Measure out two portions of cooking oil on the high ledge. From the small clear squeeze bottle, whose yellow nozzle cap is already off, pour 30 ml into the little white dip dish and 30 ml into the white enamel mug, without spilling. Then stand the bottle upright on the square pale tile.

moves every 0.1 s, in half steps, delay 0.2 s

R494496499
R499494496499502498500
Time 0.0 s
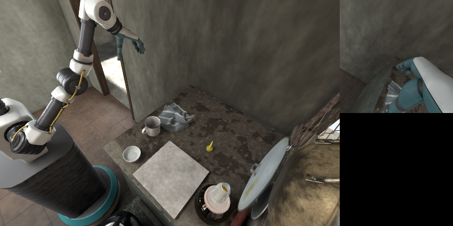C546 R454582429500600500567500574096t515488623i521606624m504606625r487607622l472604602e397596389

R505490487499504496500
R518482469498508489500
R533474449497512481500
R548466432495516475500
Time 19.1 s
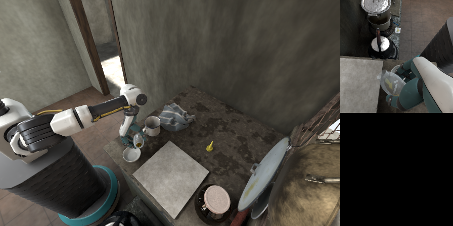C546 R466647348548586481418536455038t515519624i521571626m504573625r487573621l472568609e408592319

R457538536514516514500
R469530526511512512500
R483516514
hold
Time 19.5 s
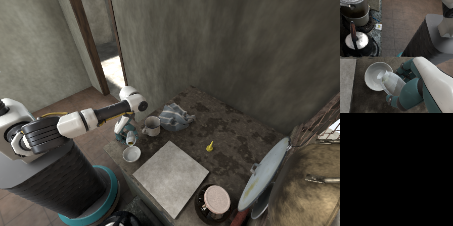C546 R457655355537592485410531468038t515519624i521571626m504573625r487573621l472568609e410594319

hold
hold
hold
hold
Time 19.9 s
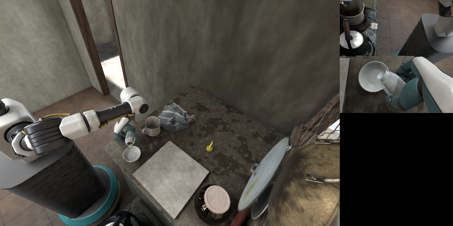C546 R456656356535592485410530469038t515519624i521571626m504573625r487573621l472568609e410595319

R501496502
hold
hold
hold
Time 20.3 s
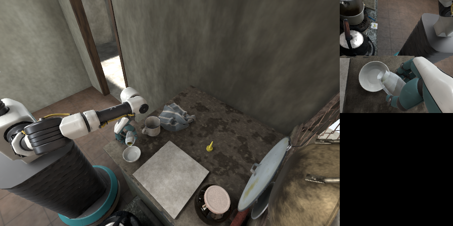C546 R457656356535592485410530469038t515519624i521571626m504573625r487573621l472568609e410595319

hold
hold
hold
Rt499515497i499492498r501498500
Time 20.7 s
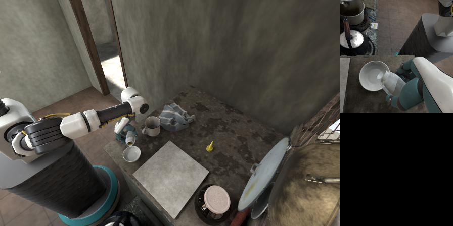C546 R457656356535592485410530469038t515519624i521571626m504573625r487573621l472568609e410595319

hold
hold
hold
hold
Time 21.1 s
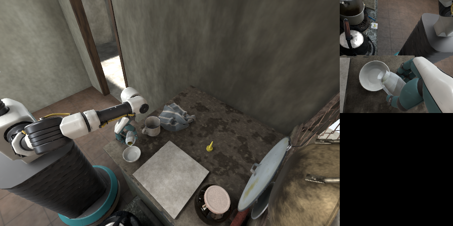C546 R457656356535592485410530469038t515519624i521571625m504573626r488573622l472568609e410595319

hold
hold
hold
hold
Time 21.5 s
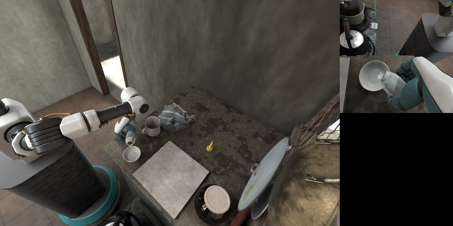C546 R457656356535592485410530469038t515519624i521571625m504573626r488573622l472568609e410595319

R497494499504500499500
R497494499510500501500
R499492498516500502500t501515497
R498492497517500503500
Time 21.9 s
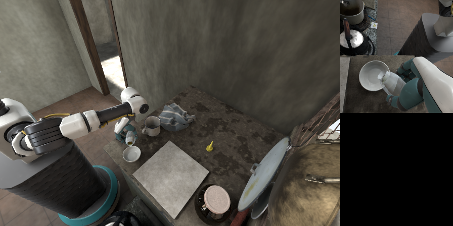C546 R457656356535593488410530470038t515519624i521571625m504573626r488573622l472568609e410595318

R498490497518500502500
R496488498518500502500
R497488499517500500500
R497490499514500503500
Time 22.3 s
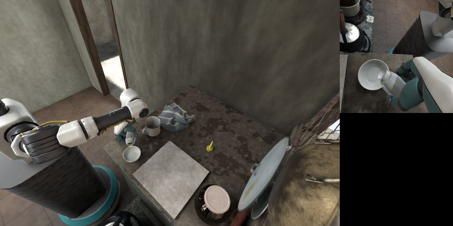C546 R457655356534594499409532473038t515519624i521571626m504573626r488573622l472568609e410598312

R498492501511500502500
R498494501508500502500
R497494499507500500500
R497492499507500500500
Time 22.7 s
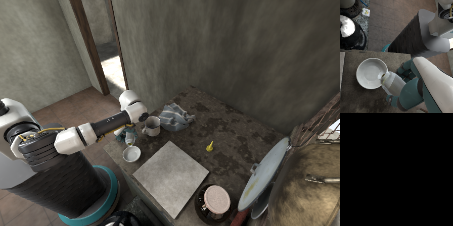C546 R457654356532594506409533476038t515519624i521571626m504573626r488573622l472568609e410601309

R497492499507500500500
R497494499508500502500
R497494499508500502500
R497494499507500500500
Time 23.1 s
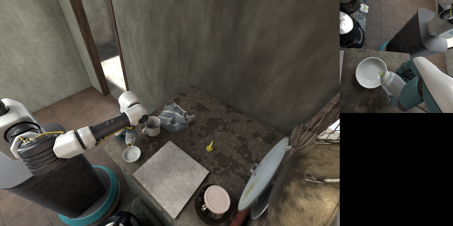C546 R457653356532594511409534478038t515519624i521571626m504573626r488573622l472568609e410602306

R497492499507500500500
R497494499506500501500
R498492501506500501500
R498494501507500500500
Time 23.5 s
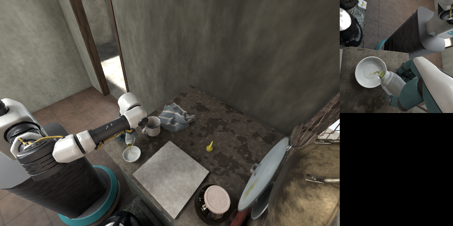C546 R457653356532594515408534479038t515519624i521571626m504573626r488573622l472568609e410604305

R497492502507500500500
R496494501507500500500
R497494499506500501500
hold
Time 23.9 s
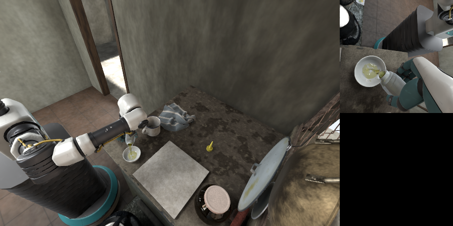C546 R457652356531593519408535481038t515519624i521571626m504573626r488573622l472568609e410605303

hold
hold
hold
R496494501503500501500
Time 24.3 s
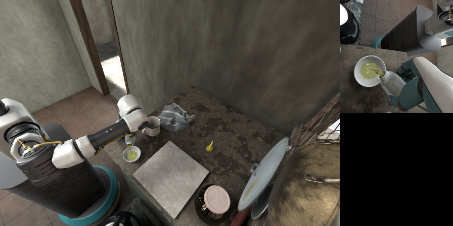C546 R457652356531593521408535481038t515519624i521571626m504573626r488573622l472568609e410606302

R497494499506500501500
R497494499506500501500
R498496501506500501500
hold
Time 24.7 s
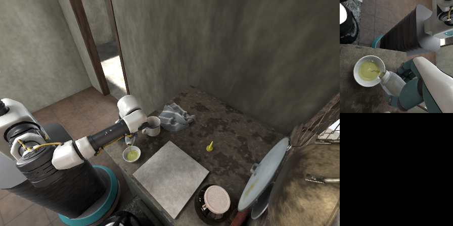C546 R457652356530592524408535482038t515519624i521571626m504573626r488573622l472568609e410607301

R497496502
hold
hold
hold
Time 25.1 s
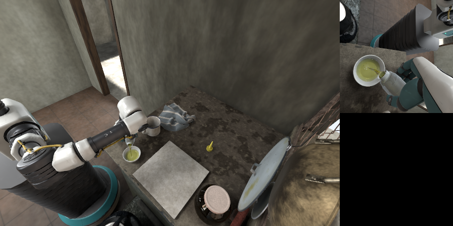C546 R457651356530592525408535483038t515519624i521571626m504573626r488573622l472568609e410608301

hold
hold
R498496501497500499500
R497500502492500498500
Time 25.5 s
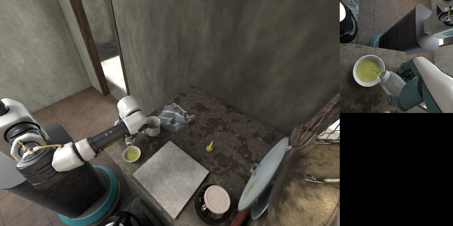C546 R457651356530592525408535483038t515519624i521571626m504573626r488573622l472568609e410608301

R496502505483500497500
R497506507476498497500
R498506508472498495500
R499500513477492494500
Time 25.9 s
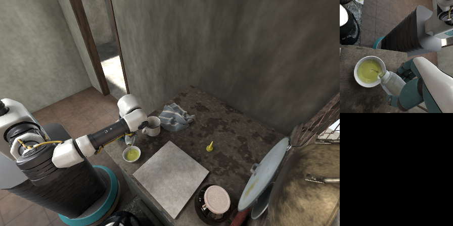C546 R457652356531593519408534480038t515519624i521571626m504573626r488573622l472568609e410606302

R500494517483486492500
R501484523493478493500t501514497m501494498r499498500
R501478526497474492500
R503474529502470492500
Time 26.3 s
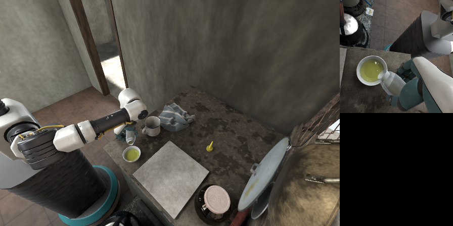C546 R458652359534594508412535467038t515519624i521571626m504573626r488573622l472568609e409597312

R504472531504468492500
R504474531504468492500
R504476531504468492500
R507478532504468492500m500495498r500497499
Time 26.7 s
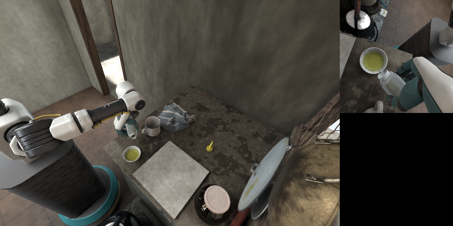C546 R459648365536592517422540451038t516519624i521571625m505573625r487573622l472568609e407592317

R507480532504468492500
R508480530504468492500
R508482530504470492500
R508484530507470493500
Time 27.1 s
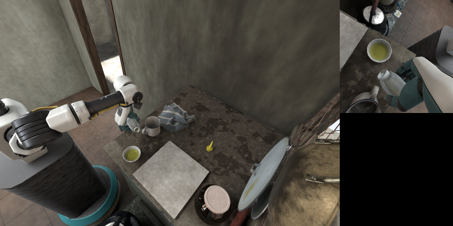C546 R461645371536589527437545437038t516519624i521571625m505572625r487572622l472568609e405588321

R508486530507468493500
R510486529507468493500
R509488528506468491500t499514498r500498500
R509490528506470491500
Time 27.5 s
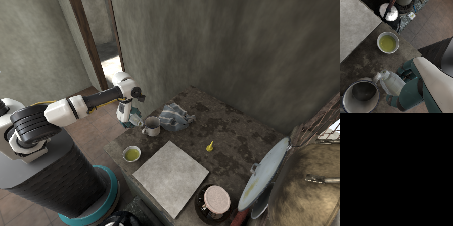C546 R463642377534586538453550427038t516519624i521571625m505572625r487572621l472568609e403586324

R510492525507470493500
R510494525507470493500
R511496524509470492500
R511498524506470491500
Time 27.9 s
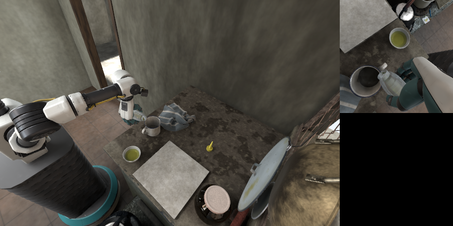C546 R465641382529583548471555422038t515519624i521571625m505572625r487573622l472568609e403585325

R513500523506472491500
R511502519504476492500
R507500514506482494500
R503498508502490496500
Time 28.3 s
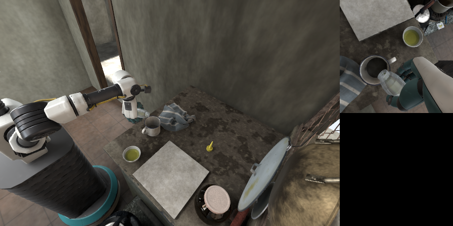C546 R468642387524579556489560421038t515519624i521571625m505572625r487573622l472568609e403586325

hold
hold
R496496501
hold
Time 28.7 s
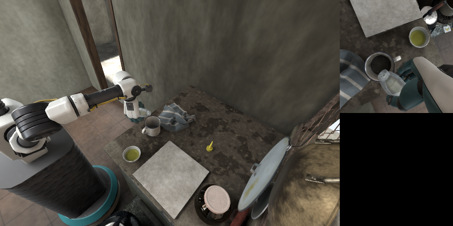C546 R469642388522578558493561421038t515519624i521571625m505572625r487573622l472568609e404586325

hold
hold
hold
hold
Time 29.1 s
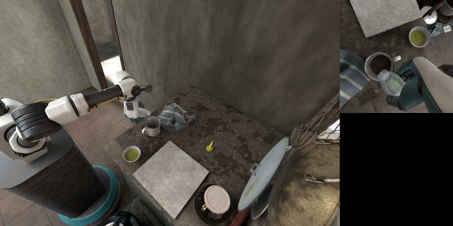C546 R469642388523578558493561421038t515519624i521571625m505572625r487573622l472568609e404586325

hold
hold
hold
R498494501502500503500
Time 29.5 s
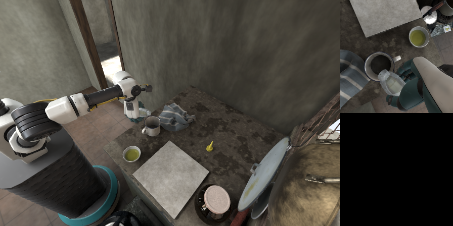C546 R469642388523578558493561421038t515519624i521571625m505572625r487573622l472568609e404586325

R500492500504500509500
R502492499505500514500
R501490497507500517500
R501490497508500519500t499515497r501497499
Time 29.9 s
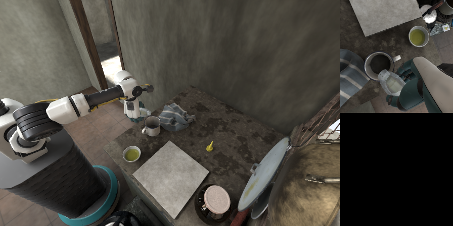C546 R469641388519578559490562422038t515519624i521571625m505572625r487573622l472568609e405587325

R499488498508500519500
R500488500506500516500
R498490501505500511500
R497492499504500509500
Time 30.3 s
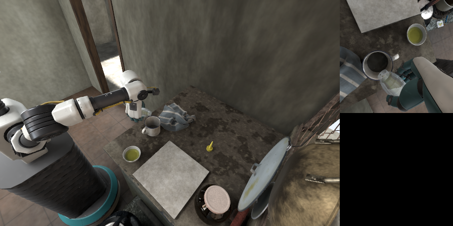C546 R469640388510577563483563425038t515519624i521571625m505573625r488573622l472568609e407589326

R497492499504500507500
R497492499503500508500
R497492499503500508500
R497494499503500508500
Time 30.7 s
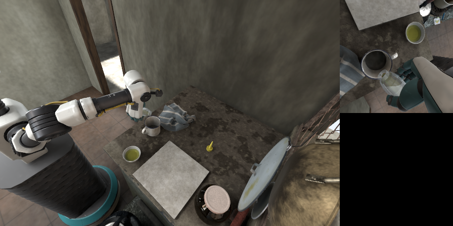C546 R469639388505576565479564427038t515519624i521571625m505573625r488573621l472568609e409590328

R497494499504500507500
R497494499504500507500
R497494499503500508500
R497492499502500506500
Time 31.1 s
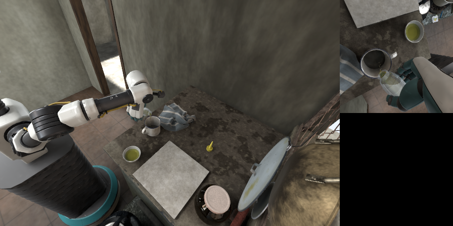C546 R469638388501574567475565428038t515519624i521571625m505573625r488573621l472568609e410591328

R498492501502500506500
R497494499502500506500
R497494499504500507500
R497494499503500505500
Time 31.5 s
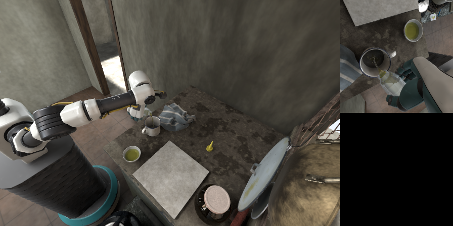C546 R470638388498574568472565429038t515519624i521571625m505573625r488573621l472568609e411592330

R497494499502500503500
hold
hold
hold
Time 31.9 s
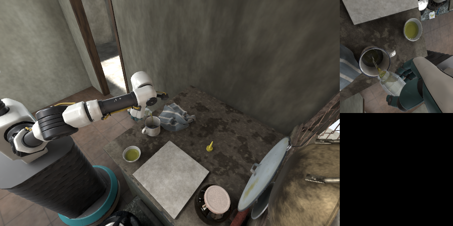C546 R470637388496572569471565430038t515519624i521571625m505573625r488573621l472568609e412593330

hold
hold
hold
hold
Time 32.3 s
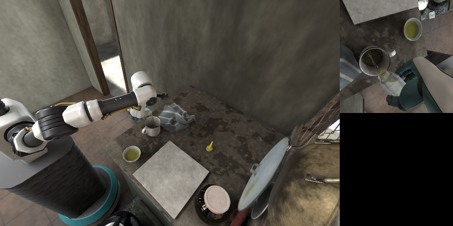C546 R470637388496572569471565430038t515519624i521571625m505573625r488573621l472568609e412593330

hold
hold
hold
hold
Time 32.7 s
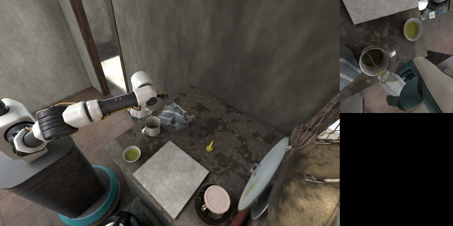C546 R470637388496572569471565430038t515519624i521571625m505573625r488573621l472568609e412593330

hold
hold
hold
hold
